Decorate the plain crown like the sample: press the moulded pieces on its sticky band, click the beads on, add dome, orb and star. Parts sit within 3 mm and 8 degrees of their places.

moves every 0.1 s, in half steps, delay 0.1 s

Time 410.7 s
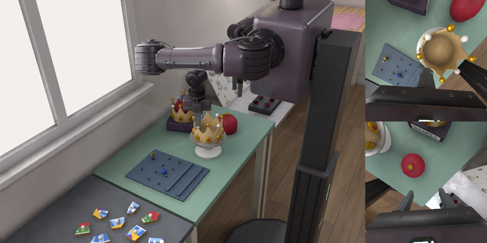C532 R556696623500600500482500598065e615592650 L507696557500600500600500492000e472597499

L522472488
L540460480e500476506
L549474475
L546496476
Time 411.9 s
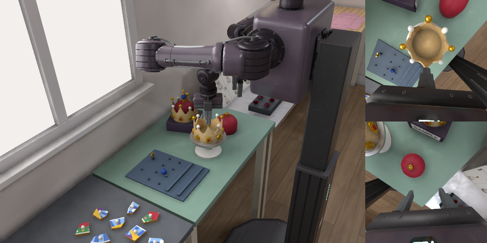C532 R557696623500600500482500598065e615592650 L518692552500600500600500492000e473595501

L499514494
L501504496
L506492499e503482514
L527492508e511476536
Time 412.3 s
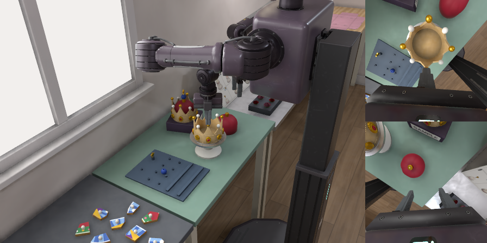C532 R556696623500600500482500598065e615592650 L518691552500600500600500492000e473594502

L547498515e517490551
L551516516
L541530514
L522526505
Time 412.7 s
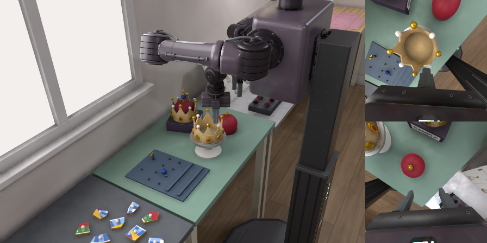C532 R557696623500600500482500598065e616592650 L528695556500600499600500492000e477595513

L506516499
L499514494
L499516494
L499516494
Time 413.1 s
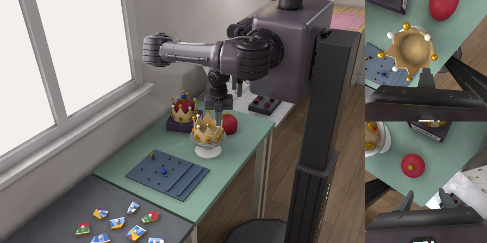C532 R556696623500600500482500598065e615592650 L528696556500600500600500492000e477597513

hold
hold
hold
L499504494
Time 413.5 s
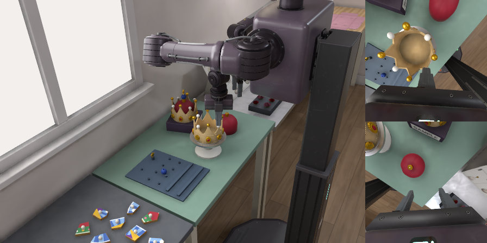C532 R556696623500600500482500598065e615592650 L528696556500600500600500492000e477597513

L502490500
L511472518
L519460536
L523476544
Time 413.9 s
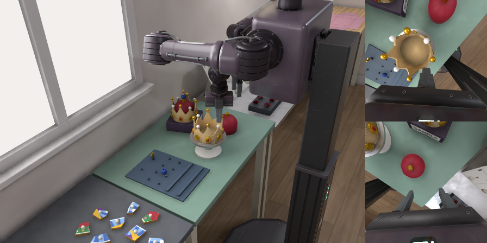C532 R556696623500600500482500598065e615592650 L530692560500600500600500493000e479594517

L520496540
L512506522
L503508503
L499512494
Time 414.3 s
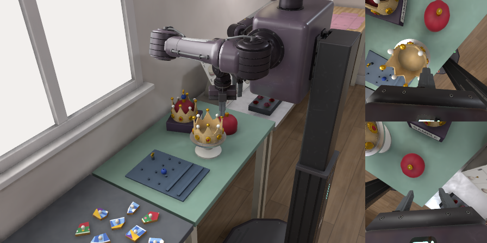C532 R556696623500600500482500598065e615592650 L533692567500600499600500492000e482595522

L498518492
hold
hold
L497516495
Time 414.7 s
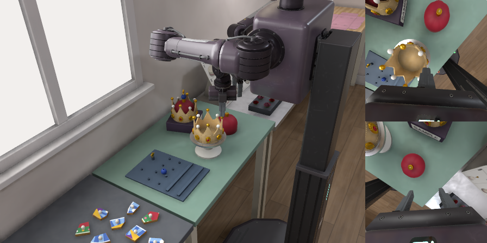C532 R557696623500600500482500598065e615592650 L533692566500600500600500492000e482595522

hold
hold
L499504494
L498492500e506474509
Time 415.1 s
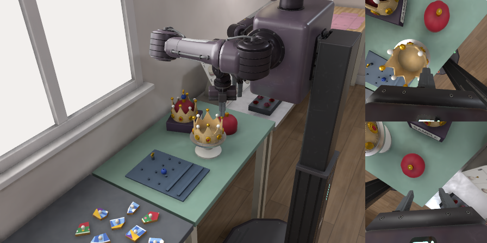C532 R556696623500600500482500598065e615592650 L533692566500600500600500492000e482595522

L491492523e513462519
L484498541e518478524
L484516543
L486530536
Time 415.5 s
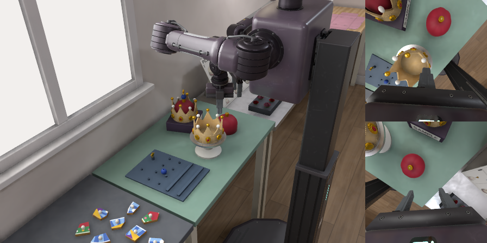C532 R556696623500600500482500598065e615592650 L530694575500600499600500492000e485591526

L492526518
L496514501
L499512494
Re496500501 L498518492e497524497
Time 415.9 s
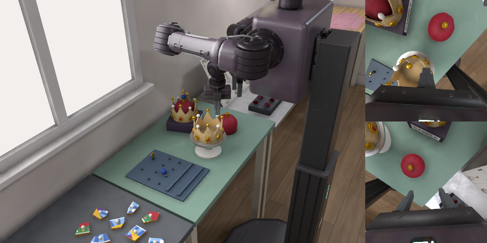C532 R556696623500600500482500598065e615592650 L529696577500600500600500492000e486593528

L498518492e497528495
Le500514500
hold
hold
